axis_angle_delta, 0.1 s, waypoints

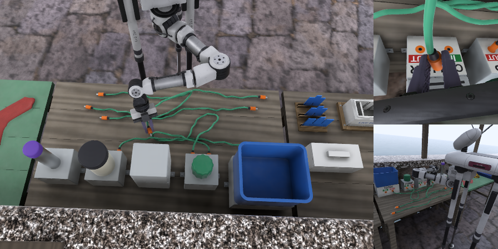R 678 -193 949, 50 5 -86, -7 100 1, 18. Base. Camera 1189 -168 2139, -38 12 -92, 26 97 2

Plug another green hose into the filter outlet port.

position: -1.3 -5.3 -1.3; rotation: -0.19 -0.01 -0.98 0.9; gripper: 0.0
base: 0.1 0.0 0.0
